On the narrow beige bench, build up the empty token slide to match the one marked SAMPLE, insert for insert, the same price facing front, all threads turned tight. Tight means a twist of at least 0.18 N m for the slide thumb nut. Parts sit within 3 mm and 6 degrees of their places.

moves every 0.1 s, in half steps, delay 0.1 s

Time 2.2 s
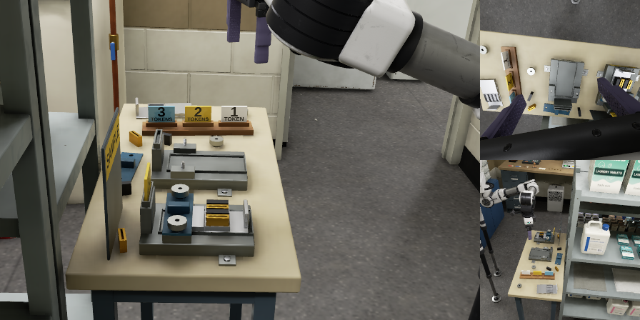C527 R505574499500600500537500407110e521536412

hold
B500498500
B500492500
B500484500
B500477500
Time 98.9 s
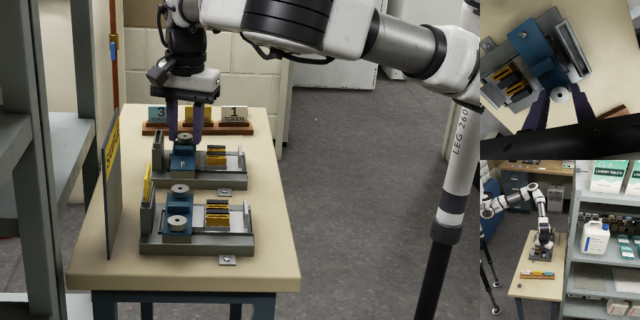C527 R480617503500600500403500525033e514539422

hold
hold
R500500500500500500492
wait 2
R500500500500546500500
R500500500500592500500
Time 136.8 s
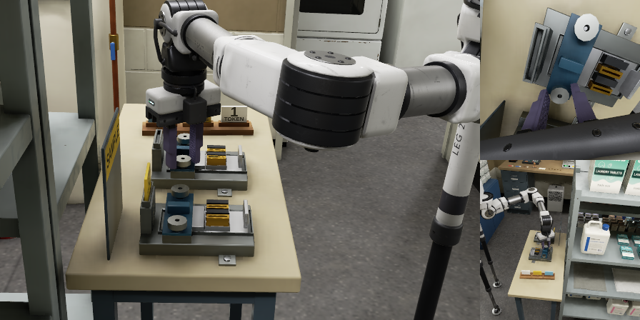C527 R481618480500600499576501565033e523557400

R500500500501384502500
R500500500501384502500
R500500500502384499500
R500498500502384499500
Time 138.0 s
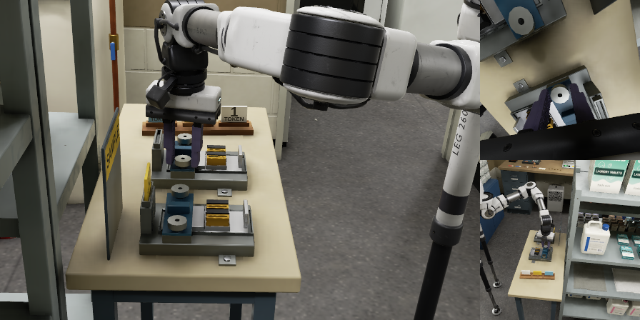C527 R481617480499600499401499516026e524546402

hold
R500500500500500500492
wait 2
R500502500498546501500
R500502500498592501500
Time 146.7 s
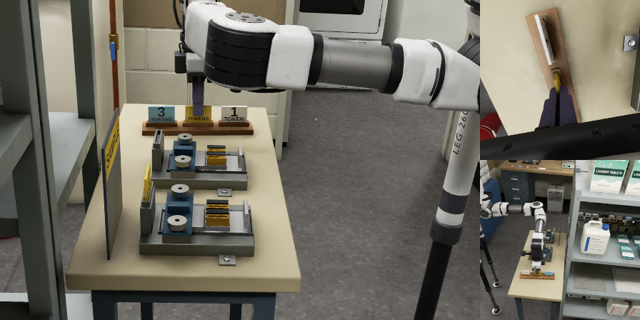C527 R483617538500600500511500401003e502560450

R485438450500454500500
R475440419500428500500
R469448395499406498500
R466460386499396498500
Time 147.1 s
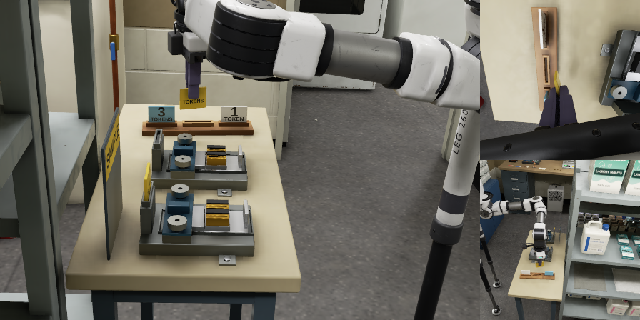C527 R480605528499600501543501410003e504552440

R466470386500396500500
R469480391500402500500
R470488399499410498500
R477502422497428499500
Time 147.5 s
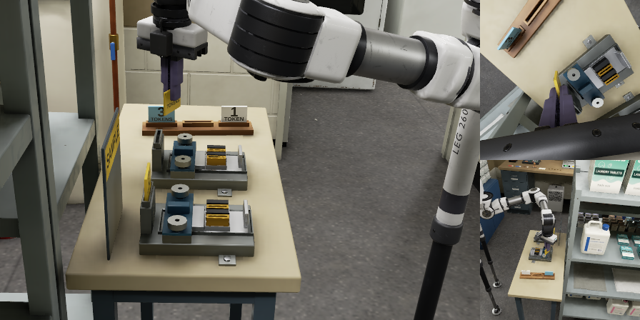C527 R473598503499600501594501465003e512546421

R484514448498450501500
R493522475500476500500
R498524492500492500500
R499516498
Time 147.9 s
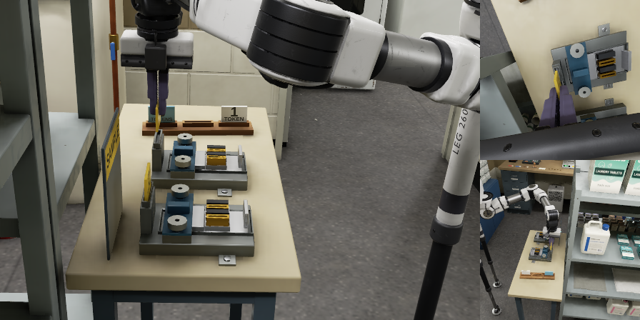C527 R470600491499600500600501504003e516545413

hold
hold
hold
R500502500
R500504500
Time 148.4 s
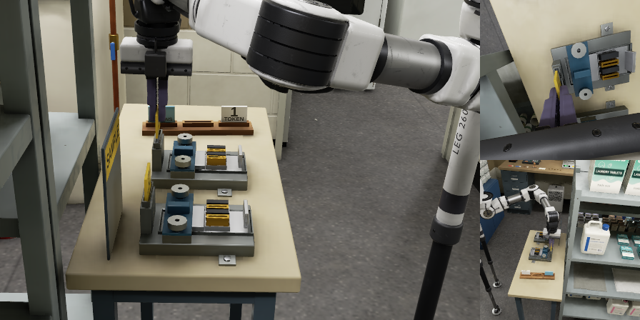C527 R470602491499600500600501504003e516546413

R500508500499500498500
R500510500
R500510500
R500510500
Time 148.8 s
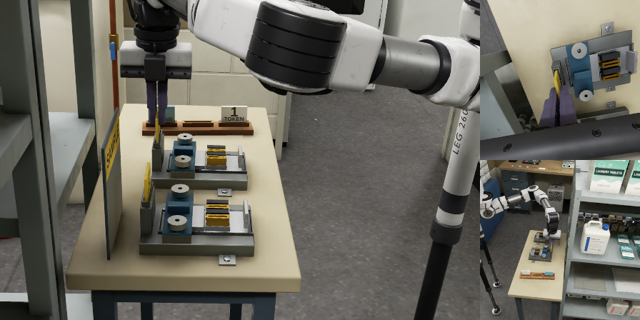C527 R470604491500600499600500504003e516547413

R500510500
R501510502
R500508500
R500504500
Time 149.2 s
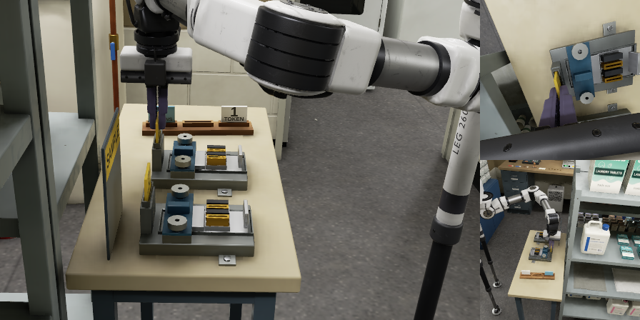C527 R470606491500600499600500504003e515548413

hold
hold
R500502500500502500519
hold
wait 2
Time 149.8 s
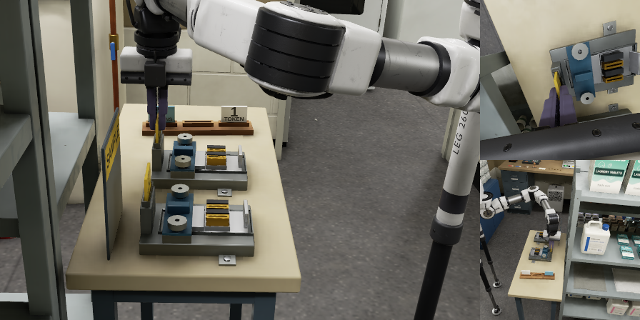C527 R470607491500600500600500504008e515548413

hold
hold
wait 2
R500474500
R504448500500498500538
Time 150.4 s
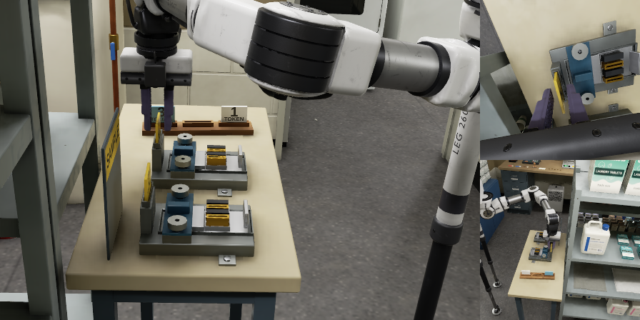C527 R470606491500600500600500504022e515548413

R524432500
R547426502
R572430504
R590442504
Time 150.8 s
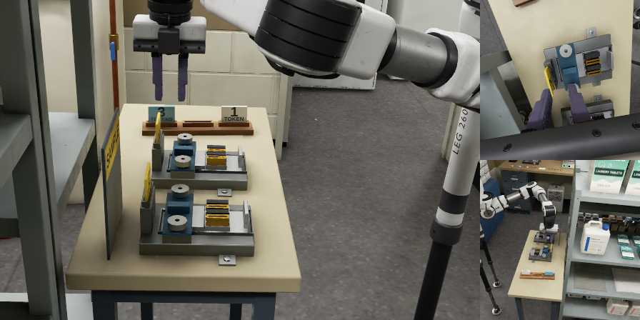C527 R477591491500600500600500504033e518541412

R595456504
R588466503
R565478503
R541488503
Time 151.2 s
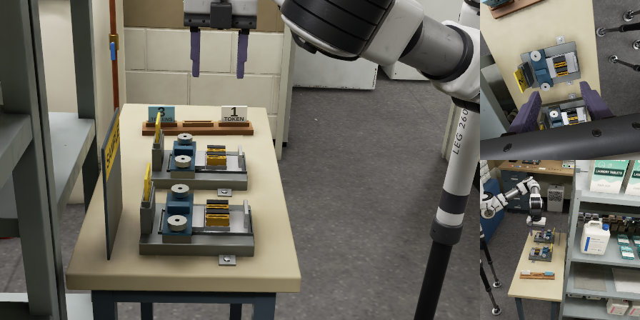C527 R496582492499600499600501504060e525534407

R519496502
hold
hold
hold
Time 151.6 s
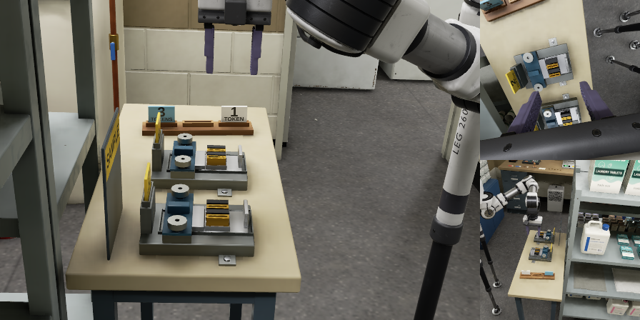C527 R500582492500600499600500504060e526533406

hold
hold
hold
hold
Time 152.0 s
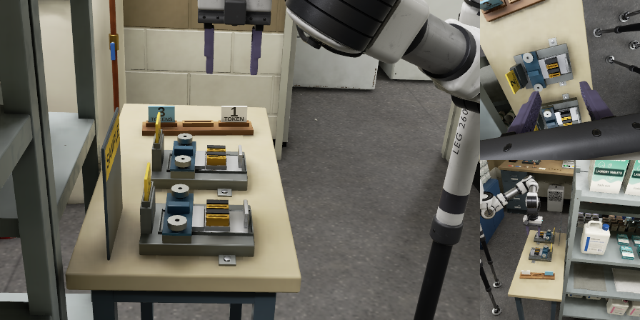C527 R500582492500600499600500504060e526533407

hold
hold
hold
hold
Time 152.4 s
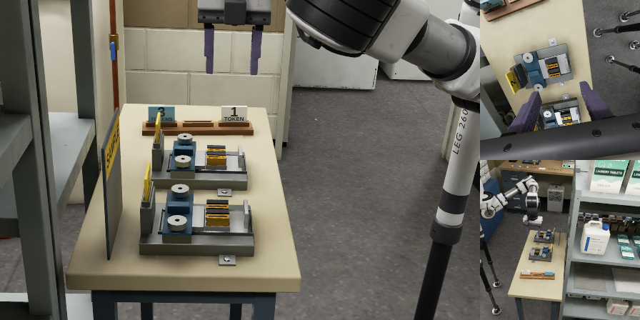C527 R500582492500600499600500504060e526533407

done
